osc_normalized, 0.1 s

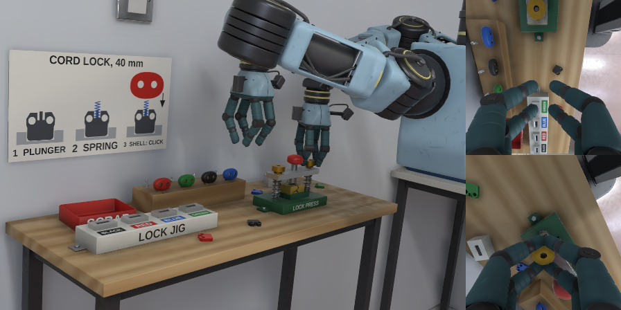R 377 32 102, 0 0 -100, -83 55 0, 0, tips 19 -6 130, 19 8 130, -19 7 129, -19 -7 130. L 364 266 171, 0 0 -100, -100 0 0, 14, tips 19 15 131, 19 -15 131, -19 -15 131, -19 15 131. Base. Camera -417 1114 360, 68 -71 -19, -71 -70 9

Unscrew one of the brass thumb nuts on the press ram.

[0.002, -0.002, 0.001, 0.002, -0.005, 0.363, 1.00, -0.001, 0.015, -0.009, 0.000, -0.012, -0.007, 0.000, -0.012, -0.006, 0.000, 0.012, -0.006, 0.000, 0.000, 0.000, 0.000, 0.000, 0.000, 0.74, 0.000, 0.000, 0.000, 0.000, 0.000, 0.000, 0.000, 0.000, 0.000, 0.000, 0.000, 0.000, 0.000, 0.000, 0.000]
